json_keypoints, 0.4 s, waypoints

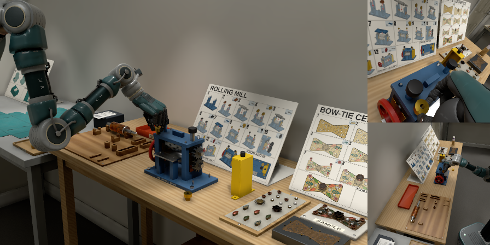R 276 -510 162, 19 -4 -98, -17 -99 1, 7, tips 17 32 124, 16 62 124, 6 45 62, -10 43 56, -22 42 50. Base. Camera -1206 -814 648, 95 13 -29, 14 -99 0
{"arm": {"points": [253.3, -505.7, 280.1, 278.2, -497.2, 162.2, 273.7, -523.7, 162.5], "thumb": [17.4, 31.6, 123.7], "index": [15.6, 62.0, 124.0], "middle": [6.1, 45.0, 62.3], "ring": [-10.5, 42.8, 56.1], "little": [-22.0, 41.8, 50.5]}, "base": [0.0, 0.0, 0.000]}

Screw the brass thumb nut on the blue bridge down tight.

{"arm": {"points": [258.6, -499.8, 280.6, 285.0, -500.5, 163.1, 277.4, -519.0, 163.3], "thumb": [27.4, 60.5, 110.8], "index": [19.4, 40.1, 115.0], "middle": [6.0, 44.3, 63.0], "ring": [-10.7, 43.0, 56.1], "little": [-21.4, 41.3, 50.7]}}
